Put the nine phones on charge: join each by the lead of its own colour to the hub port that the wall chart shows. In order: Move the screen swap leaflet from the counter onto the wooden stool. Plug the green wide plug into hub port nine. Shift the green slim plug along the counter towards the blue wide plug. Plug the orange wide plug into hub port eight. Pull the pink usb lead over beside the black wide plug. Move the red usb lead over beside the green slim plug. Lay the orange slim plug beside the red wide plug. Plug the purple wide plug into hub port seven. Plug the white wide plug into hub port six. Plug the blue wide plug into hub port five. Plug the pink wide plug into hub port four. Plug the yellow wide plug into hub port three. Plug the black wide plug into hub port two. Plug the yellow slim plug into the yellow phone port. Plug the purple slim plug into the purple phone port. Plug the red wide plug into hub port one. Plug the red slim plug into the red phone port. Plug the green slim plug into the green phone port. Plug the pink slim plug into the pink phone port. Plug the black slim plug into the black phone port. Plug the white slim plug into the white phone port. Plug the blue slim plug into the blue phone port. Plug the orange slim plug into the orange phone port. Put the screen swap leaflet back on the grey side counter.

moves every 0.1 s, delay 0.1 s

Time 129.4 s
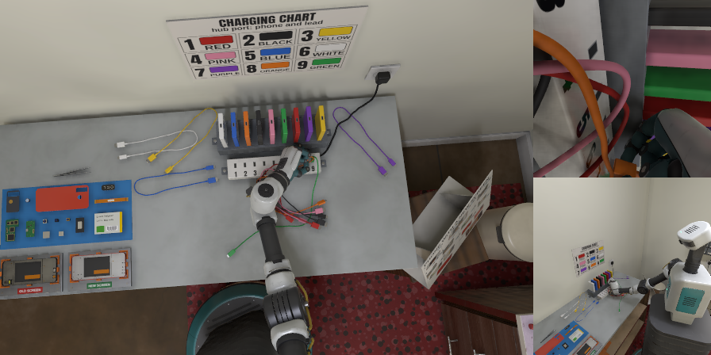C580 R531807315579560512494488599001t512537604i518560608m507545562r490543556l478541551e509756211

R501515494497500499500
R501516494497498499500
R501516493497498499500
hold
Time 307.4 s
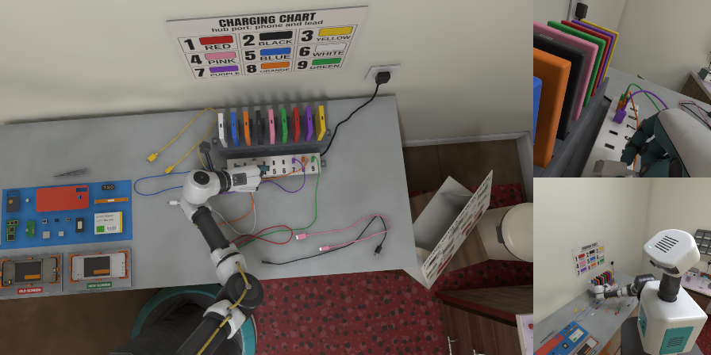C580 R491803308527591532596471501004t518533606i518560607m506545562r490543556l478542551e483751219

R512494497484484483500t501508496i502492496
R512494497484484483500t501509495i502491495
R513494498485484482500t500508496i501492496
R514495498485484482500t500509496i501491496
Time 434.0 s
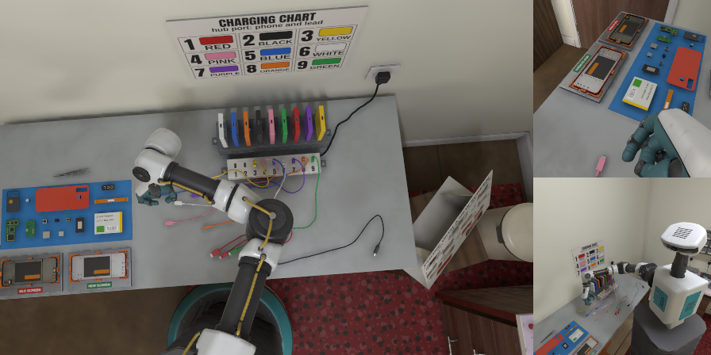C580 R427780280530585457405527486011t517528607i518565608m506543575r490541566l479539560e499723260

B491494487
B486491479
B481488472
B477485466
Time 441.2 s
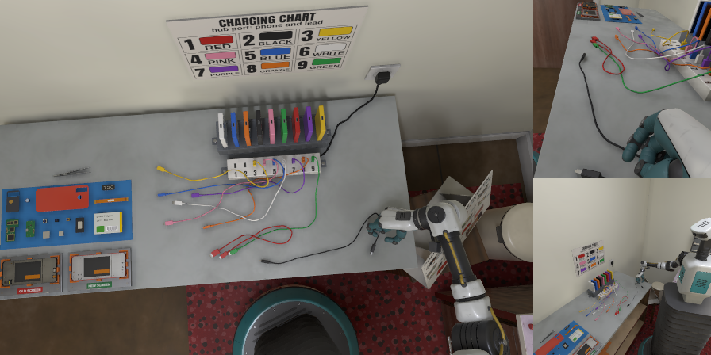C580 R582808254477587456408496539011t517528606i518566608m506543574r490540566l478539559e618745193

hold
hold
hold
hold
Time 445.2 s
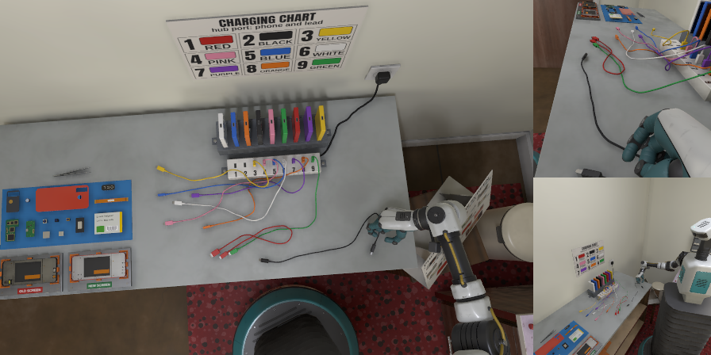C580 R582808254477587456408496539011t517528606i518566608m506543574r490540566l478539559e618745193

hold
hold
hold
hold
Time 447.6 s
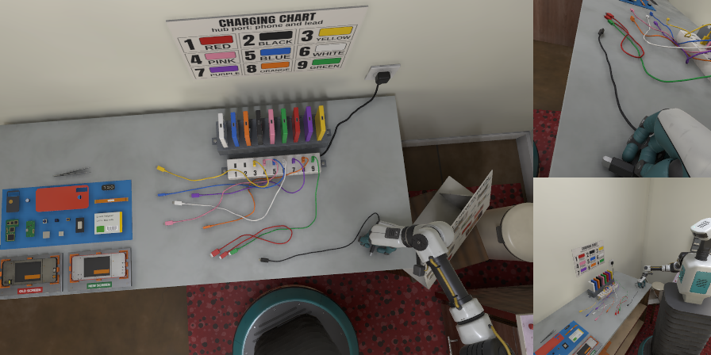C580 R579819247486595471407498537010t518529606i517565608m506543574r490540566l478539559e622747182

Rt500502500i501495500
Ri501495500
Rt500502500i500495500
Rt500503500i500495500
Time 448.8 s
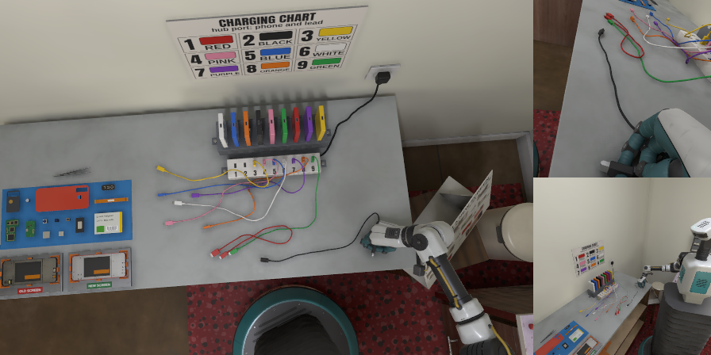C580 R579819247486595471407498537000t518536606i520554608m506544571r490540563l479539556e622747182

Rm500500497r500500497l500500498
hold
Rm500500497r500501497l500501498
hold
Rm500500497l500501498
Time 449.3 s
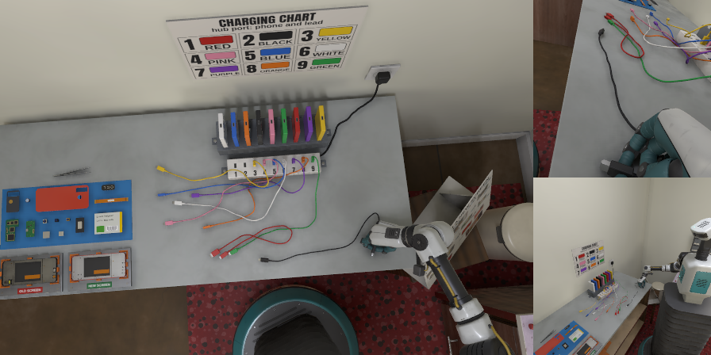C580 R579819247486595471407498537000t517535606i519555608m507544566r490541558l479540553e622747182

Rm500501498r499501499
R499499500
R499494500501500500500
R500487501501501501500r500501499l500501500
R501479506501505501500
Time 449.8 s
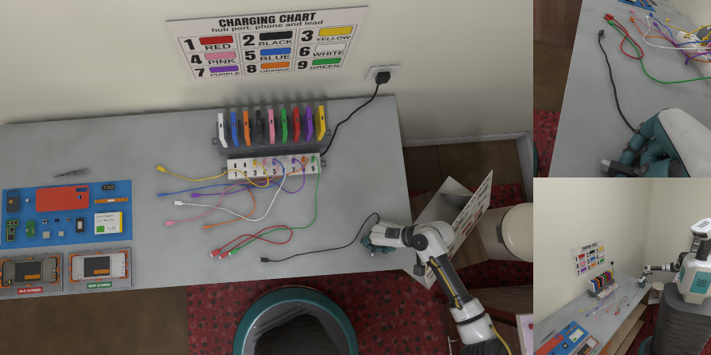C580 R578817247486595472407497537000t517535606i519555608m507545563r490542557l478541551e625744182

R501472512500511500500
R502465521500517500500
R502462529500523500500
R502463537500529500500
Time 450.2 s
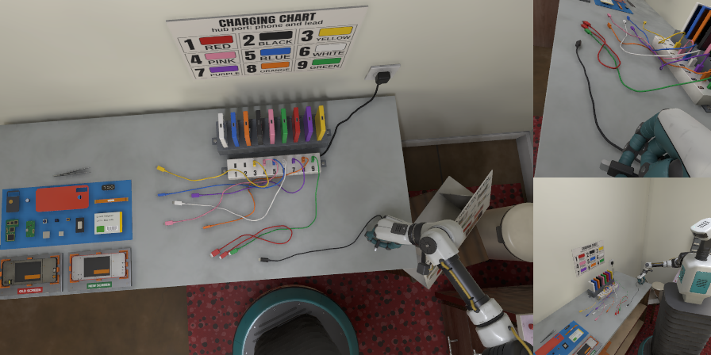C580 R579806252482595474413497550000t517535606i519555608m507545563r490542556l478542551e631734183

R501470542500534500500
R497485541499536502500
R493500537499536504500
R490512533499535504500
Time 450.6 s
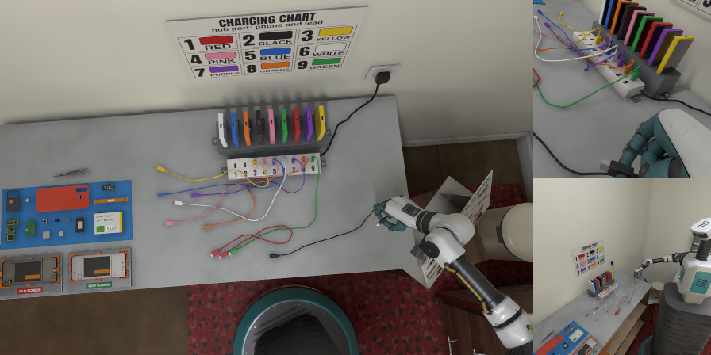C580 R580794269472595484444497583000t517535606i519555608m507545563r490542556l478542551e635726186

R489518529499534504500
R490519523499529504500
R491517518499523503500
R492518513500517502500
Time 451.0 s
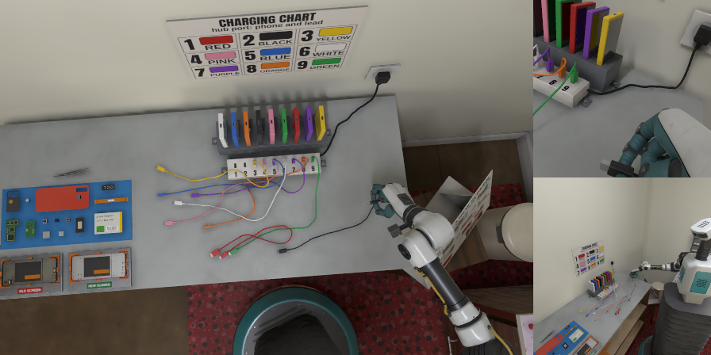C580 R576799282461592499488496599000t518535606i519555608m507545563r490542556l478542551e622748182

R491520510500514503500
R490522508501512504500
R490521508501511504500
R490520508501511503500
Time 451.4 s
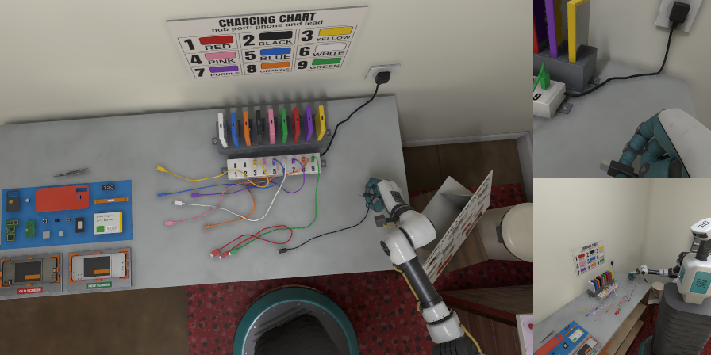C580 R572806287457590507510497599000t518535606i519555608m507545563r490542556l478542551e609758181

R491519507500510503500
R493517504500508502500
R495515502500506501500
R496513501500504500500
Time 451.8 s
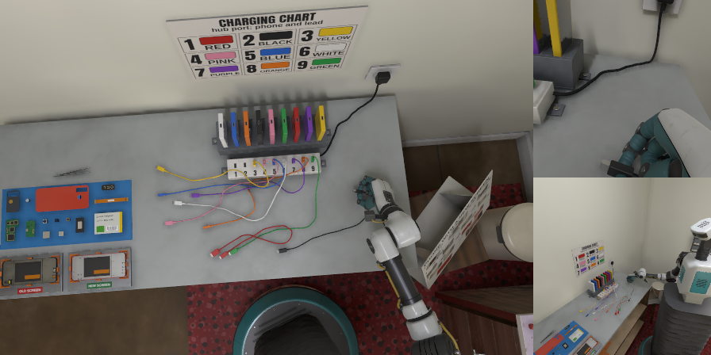C580 R569814291454588514524497597000t518535606i519555608m507545563r490542556l478542551e599764181

R496512501500503499500r500501499
Rt501507496i501494495m500500502r500500502l501499501
R499503500t500498500i499505499m500499507r500499504l501499503
Rt500492500i499514500m500499509r500499506l501498507
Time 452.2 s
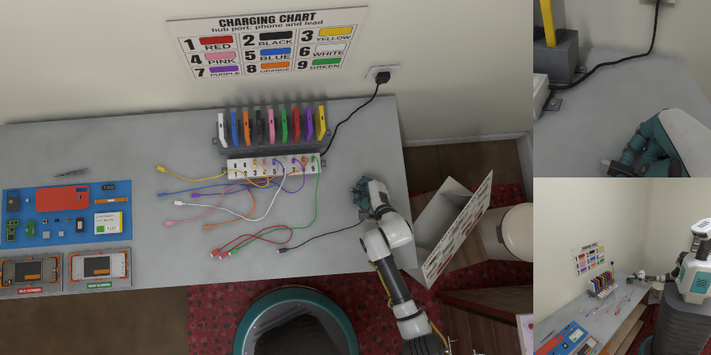C580 R568818291455588516528497596000t518535606i519555608m507545564r490543556l478542551e594766181

Rt499490501i498515500m500500505r500499504
Rt500490502m500500502l500499504
Rt499495500i499503500m500500503r500500502l500499502
Rt500498500r500500502
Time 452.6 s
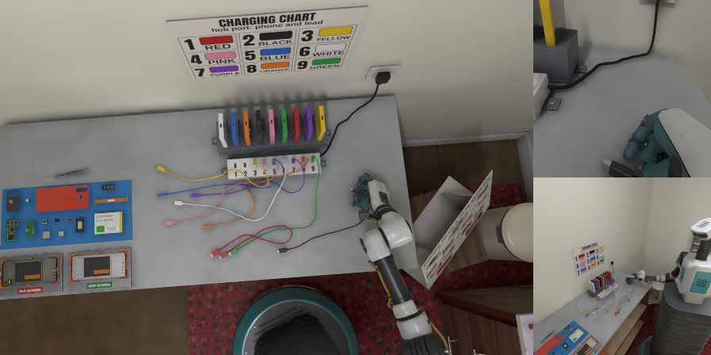C580 R568818291455588516528497596015t517526607i517569607m507544571r490541562l479540558e594766181

R499500499r500500502l500500501
R502495498r500500502
R506488497
R511484496501500501500r500499501
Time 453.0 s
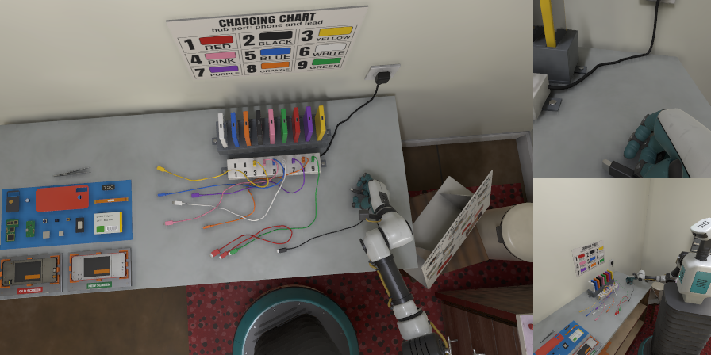C580 R568818291455588516528497596017t517524607i517569608m507544574r490541564l478539559e595765181

R514483495501500502500r500499501
R514483495
R512485495500500502500
R506491497
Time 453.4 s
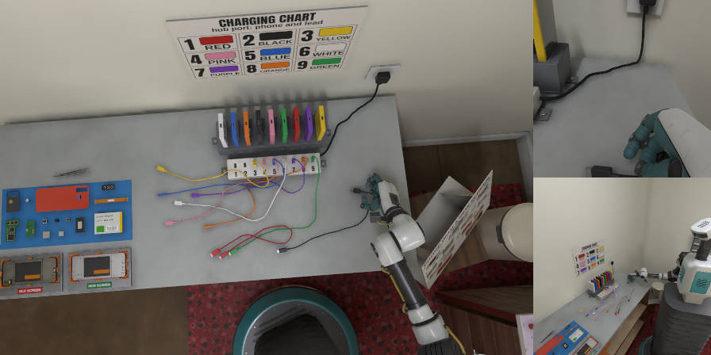C580 R574810289454587517528496596017t517524607i517569608m507544574r490540566l478539559e604762178

hold
hold
hold
R500501499
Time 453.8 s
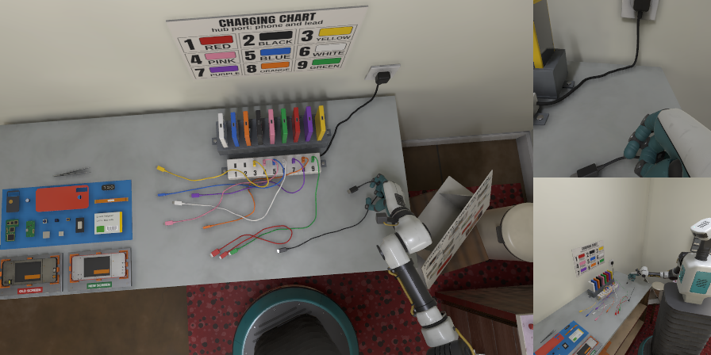C580 R575808289453587517528497596017t517524607i517569608m507544574r490540566l478539559e608760178

hold
hold
hold
hold
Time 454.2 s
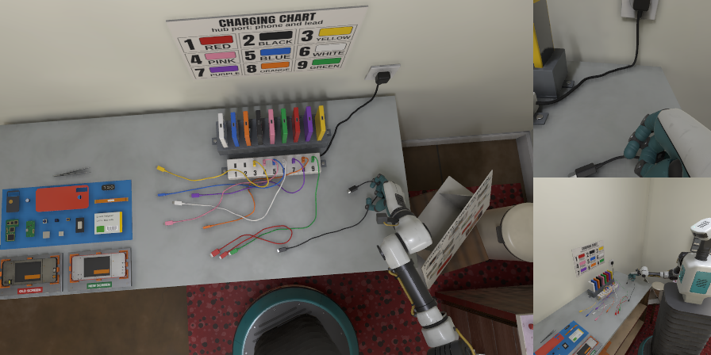C580 R575808288453587517528497596017t517524607i517569608m507544574r490540566l478539559e608760178

hold
R496501502500494499500t500505500i500495500
R493503505500487499500
R490504509500480499500i500495500
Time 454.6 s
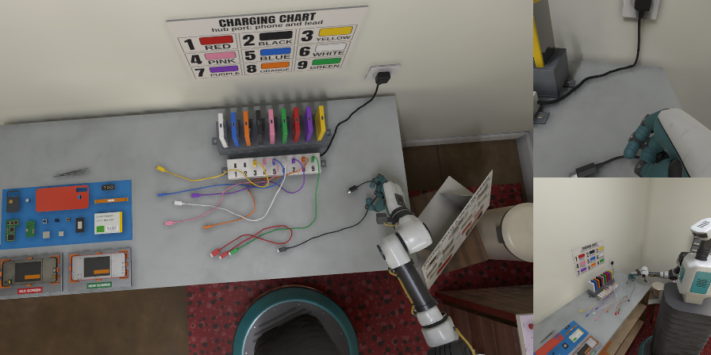C580 R575808289453587515526497597016t517525607i517568608m507544574r490540566l478539559e608760179

R487504511500474499500i500498500
R485504512500471499500t500501500
R484504512500471500500t500499499i500498499
R484503511501473500500t500498500i500499500
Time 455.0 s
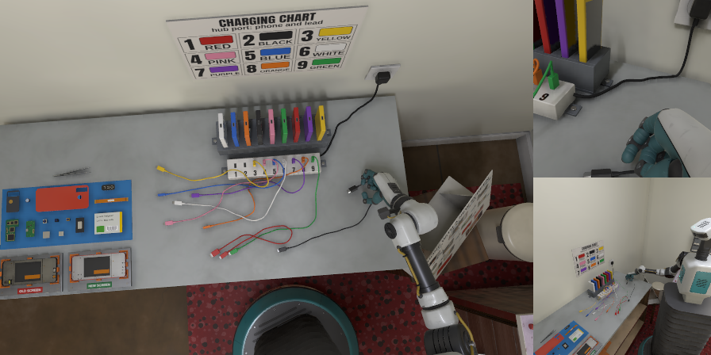C580 R570810293452587496486497599009t517530607i518564608m507544574r490540566l478539559e603755195

R486502509501476499500t500502499i500497499
R490504506501482499500t501507498i501494498m500500497r500500497l501500498
R493506503500489500500t500501500i500501500m500500499r500500499l501500500
R497509500t500499501m500500501r500500501l500500501
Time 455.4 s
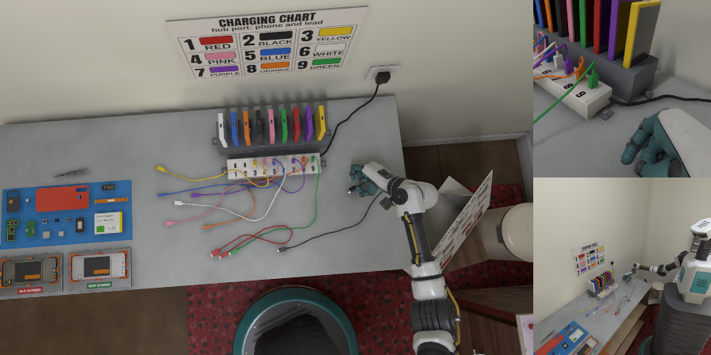C580 R565811296455587483459497591006t517531606i518561607m507544573r490540565l479539559e595751206

R499511499500499499500
R500511498
R500509497
R501507498
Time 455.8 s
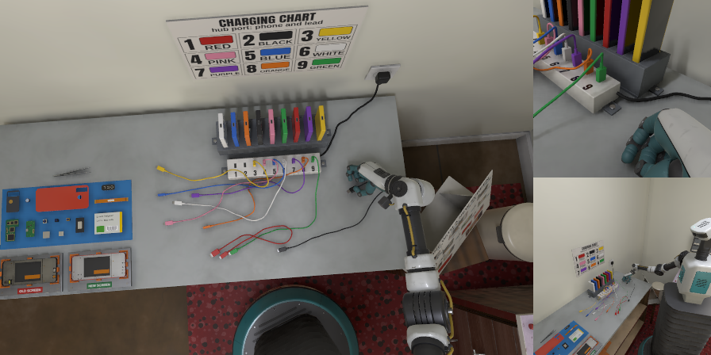C580 R564815296456587480455497589008t517530606i518564607m507544574r490540566l478539560e591749210

R501506498
R500505499
hold
R500503498
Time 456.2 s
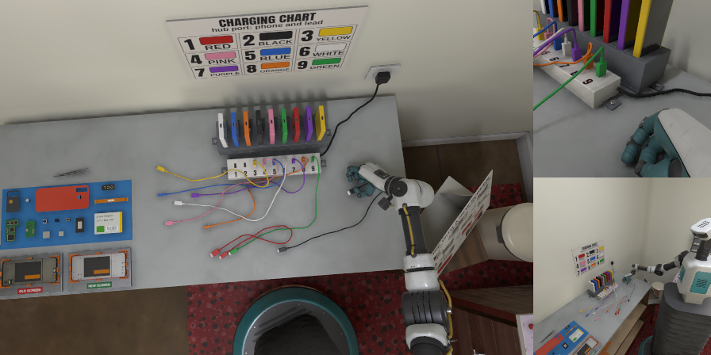C580 R565817296456588481455497589008t519531606i518564607m507544574r490540566l478539560e590749210

R500501497
R502502494t498499501
R504504490t498499501
R504508490
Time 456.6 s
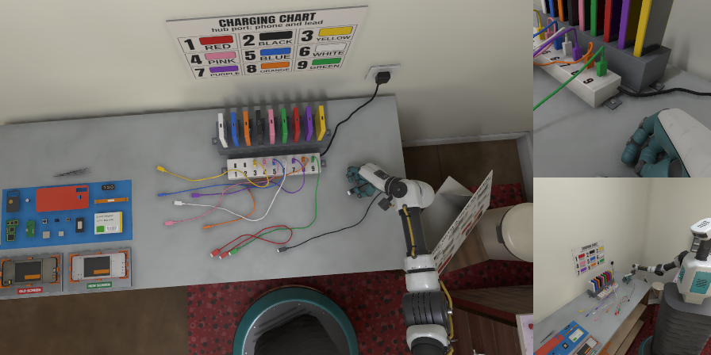C580 R565817295456588481455497589007t518532606i518564607m507544574r490540566l478539560e591750209

R502511492t498499502i500498500
R501512495t498502502i500495500
Rt498501503
Ri501495500
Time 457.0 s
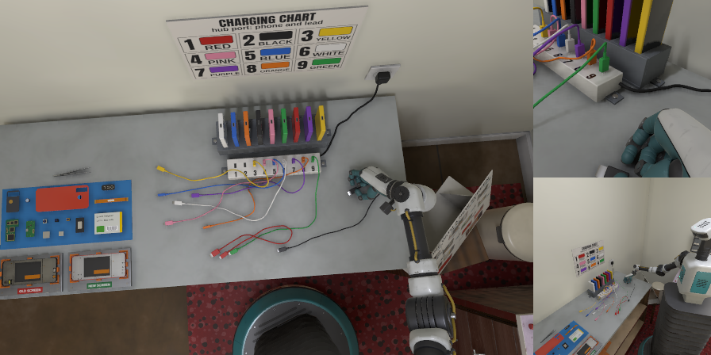C580 R566818293456588481455497589000t520537603i518561608m507544574r490540566l478539560e593751207

Rt497499504i500495500
Ri501495500
Rt497495503i500499499
Rt497500501i501495497m500500498r500500498l501500498
Rt498505499i502491494m500500497r500500497
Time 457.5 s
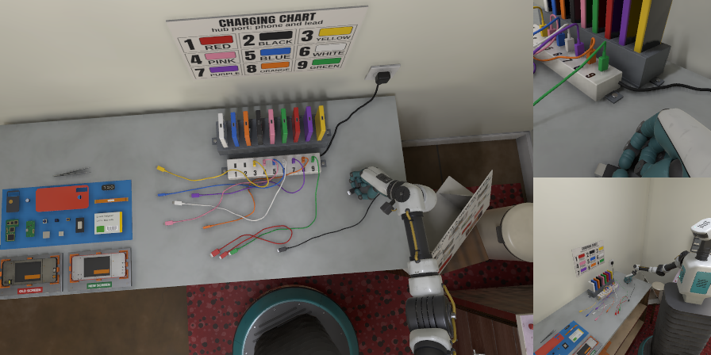C580 R567818293456588481455497589000t521538603i519557608m507544574r490540566l478539560e593751207

Rt498508498i502489493m500500497l501500497
Rt498506499i502490494m500500497r500500497
Rt498504501i502490495m500500497r500500497l500500497
Rm500500497r500500497
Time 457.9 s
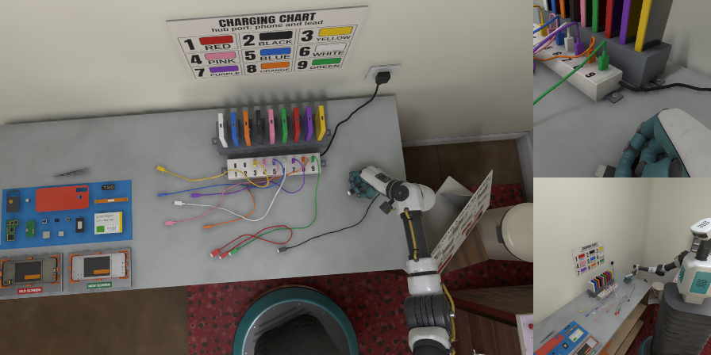C580 R566818293456588481455497589000t521543600i519555606m507544571r490540563l479539557e592751207

Ri501490495m500500497r500500497l500500498
Rt498504500i501489494m500500497r500500497l500501498
Rm500500497l500501498
Rm500500497r500501498l500501498
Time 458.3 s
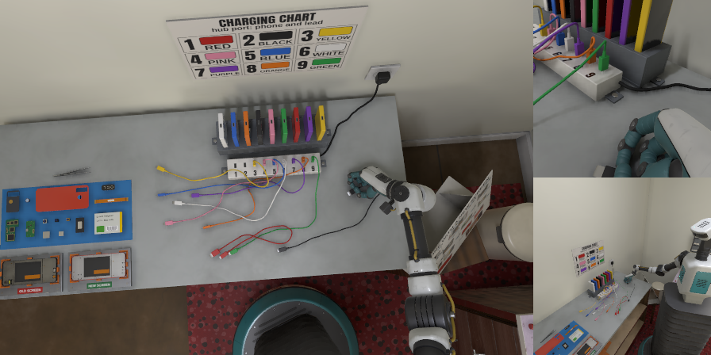C580 R566818293456588481455496589000t521543601i523554607m507544567r490540559l479540554e593751207

Ri499489494m500500497l500501498
R500505496m500501498r500501498
R500501496r499501499l500501499
R500498495499498500500t499505499m500501499r499501499
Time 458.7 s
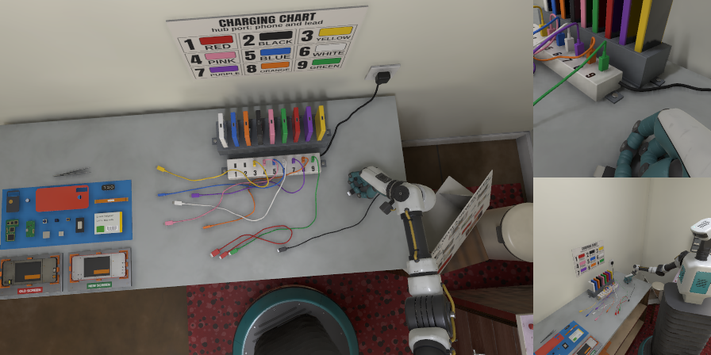C580 R566818293456588481455497589000t520543601i520554607m507544563r491541557l478541552e593751207

R500495495499496500500t499506498i502489493
R500495497t499504499i501492495m500500501r500501501l500500501
Rt499496503i500502499m500499506r500500502l501499504
Rt498489502i498511500m500500507r500499505l501498506
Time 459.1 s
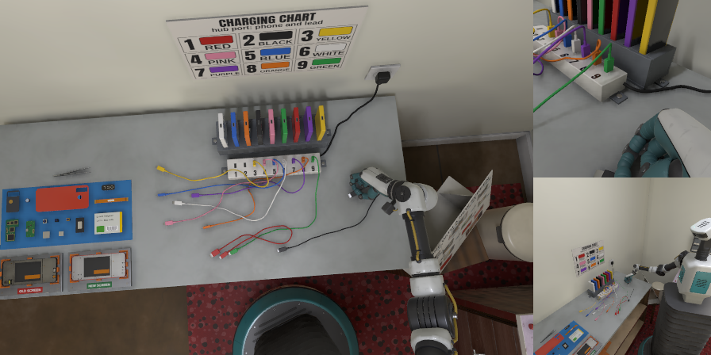C580 R566816292457587478452498588000t519542604i519552607m507545563r490542557l478542552e594751206

R499500499t498488502i498513500m500499506r500498508l501498507
Rt499490502
Rt500495501m499500502r500500504
Rm499500504
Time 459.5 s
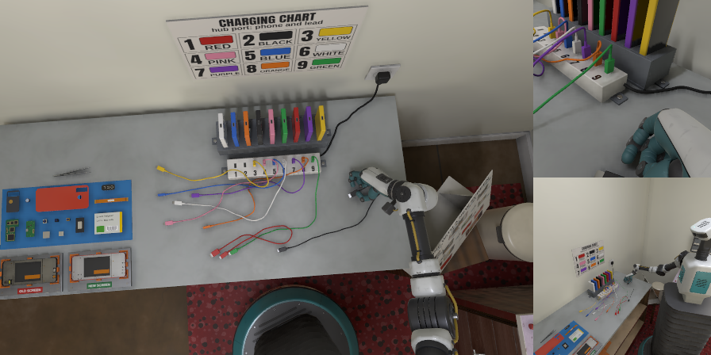C580 R566816292456587478452498588008t517531606i518564607m507544570r490540564l479539559e594751206

Rt500499500
R500503500m500500502
R499508500m500500501
R499510499
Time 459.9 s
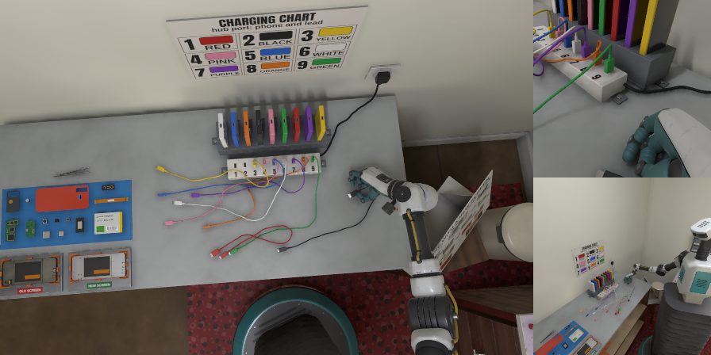C580 R567816292456587478452498588011t518529606i517566607m506543574r490540566l479539560e594751207

R499512498
R498512498500499500500t498504502i501496501
Rt497503502
Ri500495500
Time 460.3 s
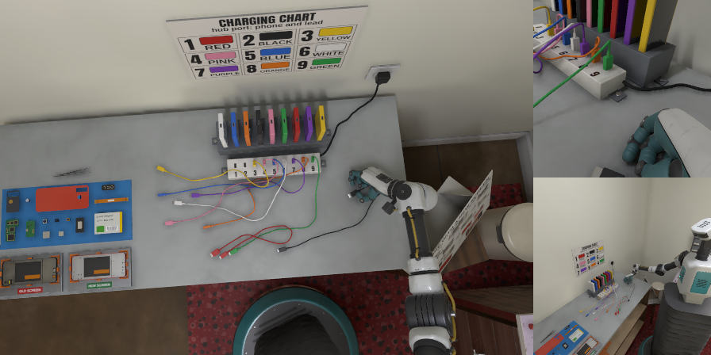C580 R567818292456587479452497588009t521530604i518565608m506543574r490540566l479539560e592749209

Ri500494499
R497510498i500495500
Rt496503503i501495500
Rt496497503i501495500
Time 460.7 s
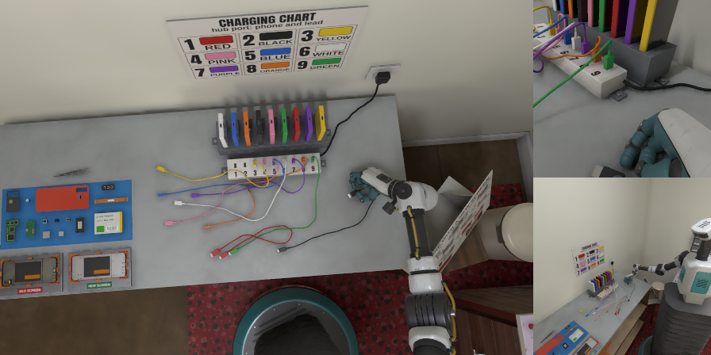C580 R567818292457587478451498587004t522532604i518559608m506543574r490540566l479539560e592749209

Rt496496503i501495500
Ri500495499
Rt496500503i500499499
Rt497505501i501496496m500500497r500500498l500500498
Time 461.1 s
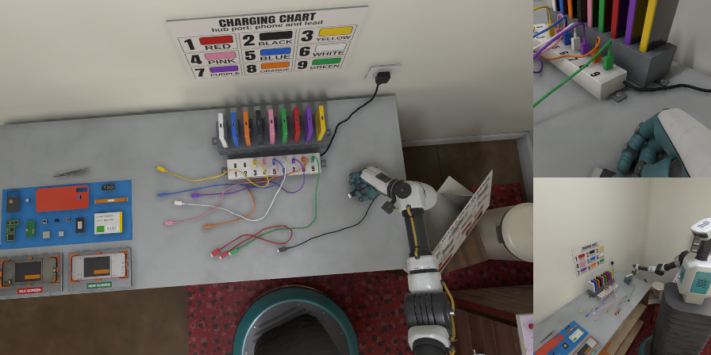C580 R567818293456587478451497587001t521533603i519553608m506543574r490540566l479539560e592749209

Rt497509499i502492494r500500497l500500497
Rt498509499i502491494m500500497r500500497l501500497
Rt498507500i502491495m500500497r500500497l501501497
Rm500500497r500500497
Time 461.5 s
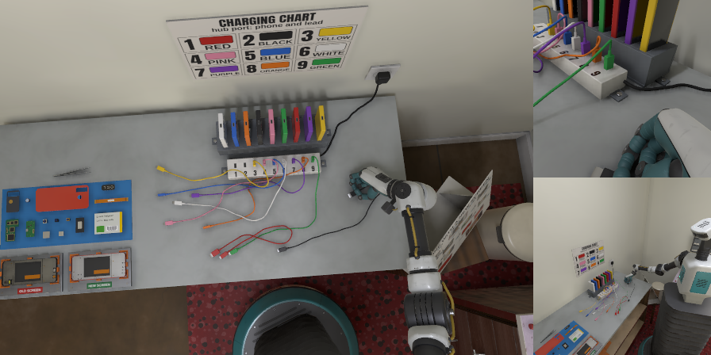C580 R566818292456587478451497587000t521539601i520551605m506543571r490540563l479539557e592749209

Ri502491495m500500497l500500498
Rt498507499i502490495m500500497r500500497l500500498
Rm500500497l500500498
Rm500500497r500501497l500501498
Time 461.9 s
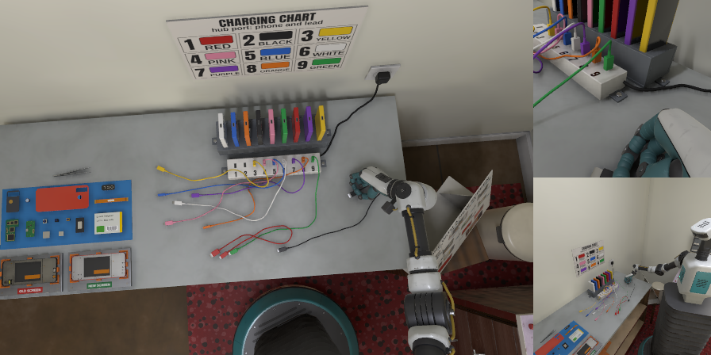C580 R567818293456587479451497587000t521540602i520550606m506543567r490540560l479540554e592749209

Rt498508498i502490494m500500497l500501498
Rm500501498
R499508496r500501499l500501499
R499503496m500501499l500501499
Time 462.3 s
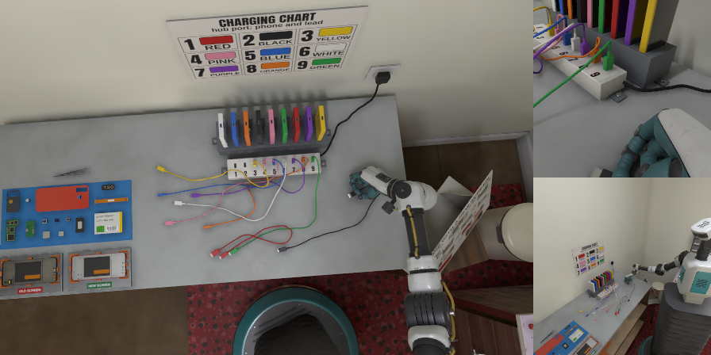C580 R567818293456587479451497587000t521540603i520550606m506544564r490541557l478541552e592749209

R500499496r499501499
R502494498t498508496i502489493r499501499
R504490501t498509496i502489493
R507487503t499507497i502492495r500501499
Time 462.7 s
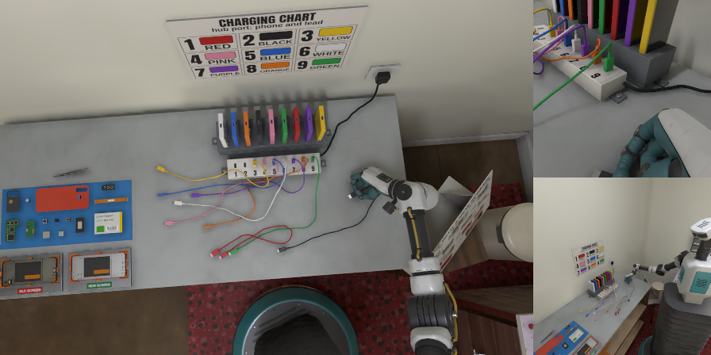C580 R567816292457587478451498587000t520540604i520549607m506545563r490542556l478542551e594750207

R508487503t498506498i501494496r500501500
R509487504t498500500i500501498m500500502r500499502l500499501
R508490504t498493502i499510500m500499504r500498507l501498505
R504494502t498489502i498515500m500500508r500498505
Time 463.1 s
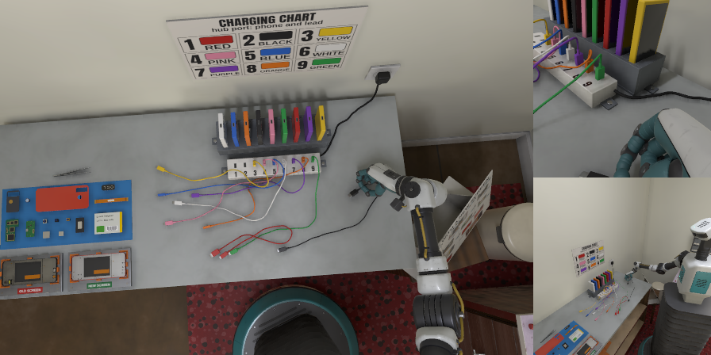C580 R571810294457587478451498587000t518539605i519553607m506544565r490541558l478541552e597747208

Rt499489503i498513501m500499508r500499507
Rm500500505l500500502
Rt500498500m500500504r500500504
R498503499498501499500l500500502
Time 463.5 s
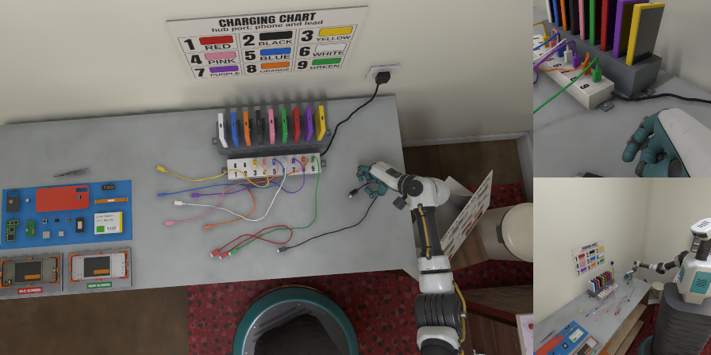C580 R572809294456587478451498587011t517528608i517565608m506544572r490540565l478540556e597747208

R495507497493501496500t500500499
R491511495489502493500l500500502
R489513494487502492500
R489514493487502493500
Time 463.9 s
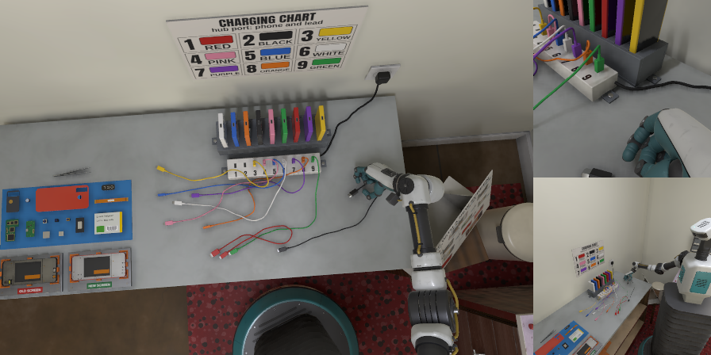C580 R570813293461587469454511588011t517528606i517566608m506544574r490540566l478540558e593747210

R491513493l501499501
R494513493498500498500
R496511494
R497507496
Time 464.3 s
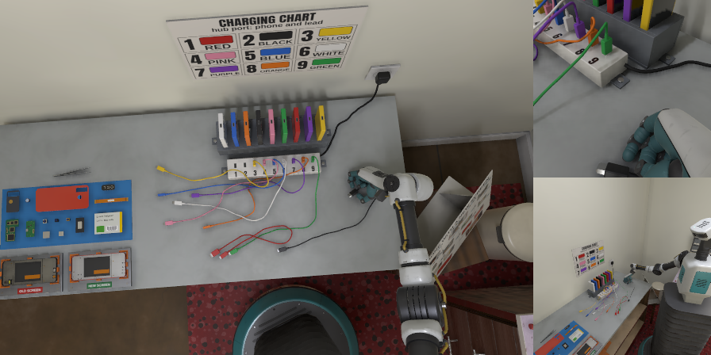C580 R567818290465586462455521587011t517528606i517566607m506544574r490540566l479539560e587748213

R497506497
Rt500502500i500499501
Rt500505500i500497501
Ri500497501
